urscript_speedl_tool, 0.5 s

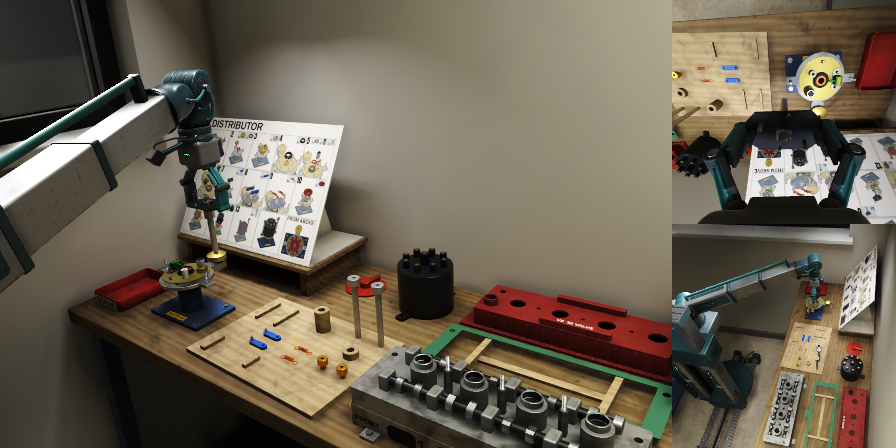R -284 334 1084, 0 100 0, -77 1 64, 87. Base. Camera 587, -3 34 94, 100 8 0

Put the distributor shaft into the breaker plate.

speedl(in_tool([0.031, 0.114, 0.072, 0.00, 0.00, -0.01]), a=5)
rq_move(49)
set_base([0.000, 0.000, 0.000])
